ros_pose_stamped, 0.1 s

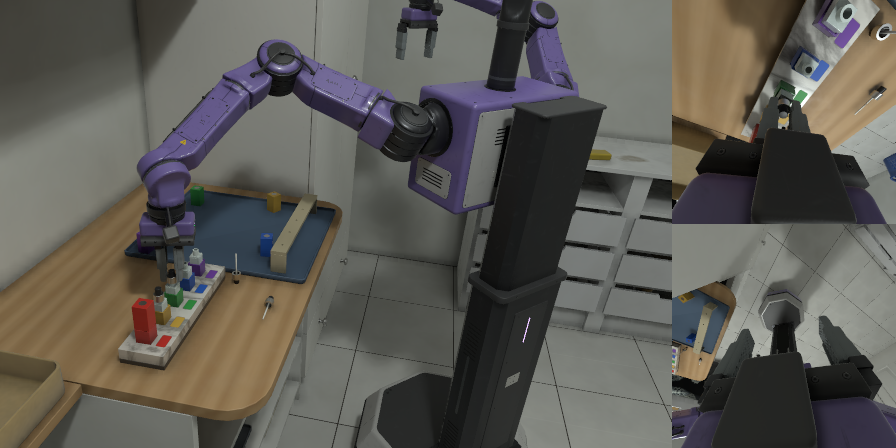R 464 -104 418, 0 0 -100, 0 -100 0, 94. L 145 726 101, 0 0 -100, -41 -91 -1, 19. Base. Camera -779 986 704, 73 -51 -46, -54 -84 6
right_pose: {position: {x: 0.4641, y: -0.1040, z: 0.4181}, orientation: {x: -1.000, y: 0.000, z: 0.000, w: 0.001}}
right_gripper: {position: 0.0940}
left_pose: {position: {x: 0.1452, y: 0.7262, z: 0.1012}, orientation: {x: -0.978, y: 0.207, z: -0.001, w: 0.003}}
left_gripper: {position: 0.0185}
base: {forward: 0.0000, left: 0.0000, turn_left: 0.000}

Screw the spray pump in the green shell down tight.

right_pose: {position: {x: 0.4645, y: -0.1024, z: 0.4182}, orientation: {x: -1.000, y: 0.000, z: 0.000, w: 0.000}}
left_pose: {position: {x: 0.1453, y: 0.7263, z: 0.0960}, orientation: {x: -0.862, y: 0.507, z: 0.000, w: 0.000}}
left_gripper: {position: 0.0099}
